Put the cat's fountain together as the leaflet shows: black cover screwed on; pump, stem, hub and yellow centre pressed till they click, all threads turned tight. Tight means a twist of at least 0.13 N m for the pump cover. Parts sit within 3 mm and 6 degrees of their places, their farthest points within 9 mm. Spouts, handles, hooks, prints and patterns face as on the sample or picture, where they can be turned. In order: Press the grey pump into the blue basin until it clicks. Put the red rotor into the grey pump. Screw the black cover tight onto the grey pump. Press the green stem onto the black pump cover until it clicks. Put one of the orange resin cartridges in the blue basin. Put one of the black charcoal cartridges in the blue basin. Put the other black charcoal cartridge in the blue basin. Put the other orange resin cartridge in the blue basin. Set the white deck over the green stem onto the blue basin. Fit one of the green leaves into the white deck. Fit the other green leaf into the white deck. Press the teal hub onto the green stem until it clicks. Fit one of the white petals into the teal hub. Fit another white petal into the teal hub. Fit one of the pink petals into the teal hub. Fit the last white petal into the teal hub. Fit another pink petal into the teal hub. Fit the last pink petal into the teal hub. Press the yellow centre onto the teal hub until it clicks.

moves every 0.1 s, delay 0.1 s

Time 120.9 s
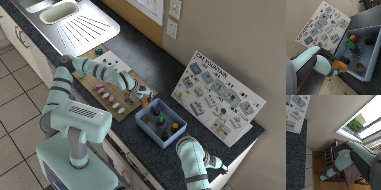C554 R559749348500600500600500493081t513490603i518589604m503590605e542727279 L501784449501600501403501475022t513479604i520444606m506444606e409744474

L501521482500504499500
L501529486
L500531491499501500500
L499528495
L499516498
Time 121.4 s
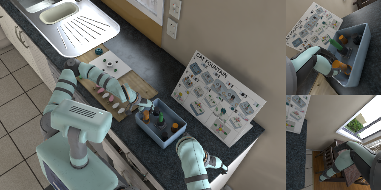C554 R559749348500600500600500493081t513490603i518589604m503590605e542727279 L502798441501600500402501480022t513479604i520444606m506444606e415751475

hold
L498499500
hold
hold
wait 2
L499499501
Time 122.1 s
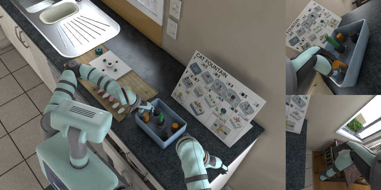C554 R559749348500600500600500493081t513490603i518589604m503590605e542727279 L502801441501600500402501480022t513479604i520444606m506444606e415753475

hold
L499498500
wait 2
L499501500
L499503500501500499500
L499504500
